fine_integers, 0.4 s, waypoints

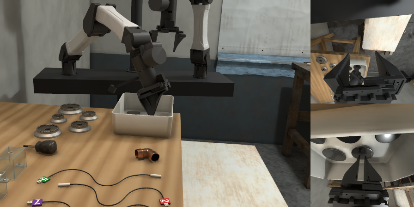R 513 26 27, 16 42 -89, -94 34 0, 13. L 252 97 210, 2 -1 -100, -2 100 -1, 75. Camera 1573 -88 384, -95 11 -29, 11 99 5
51300,2618,2727,-15669,22394,3731,1293,25184,9705,21041,-268,31224,-230,7500

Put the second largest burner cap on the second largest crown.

51215,2167,2594,-14490,23290,3424,7468,25185,9698,21040,-262,31225,-228,7500
